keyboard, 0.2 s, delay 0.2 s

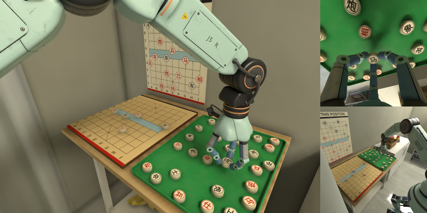R 176 364 398, 0 100 0, 100 0 -9, 26, tips 0 -22 146, 18 10 146, -18 10 147. Base. Camera 413, -2 43 90, 100 4 0

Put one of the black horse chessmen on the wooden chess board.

> a23 r5 w37 e11 x15
